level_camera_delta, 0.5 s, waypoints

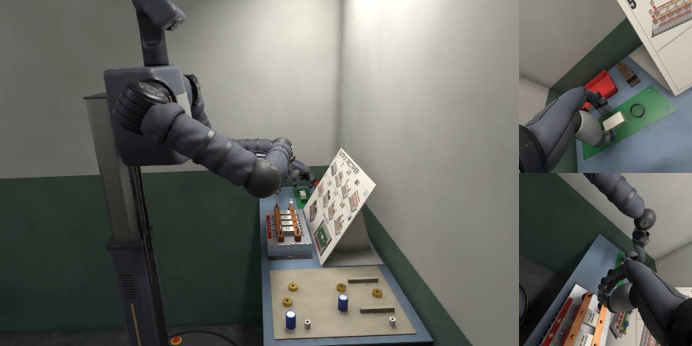R 47 480 1212, 0 100 4, 1 -4 100, 4, tips 15 38 124, 23 56 125, 5 57 125, -10 43 56, -22 42 51. L 175 577 1469, 0 100 0, -100 0 -1, 36, tips 15 -21 125, 24 -73 125, 6 -73 125, -10 -40 66, -22 -39 60. Base. Camera 1475, -1 32 95, 100 4 0

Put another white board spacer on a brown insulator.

R498511506501497500496t498509497i499497499m500496498r500499500l500500500 L500500499500500500499t500500500i500500500m500500499r500500499l500500500 B500500500
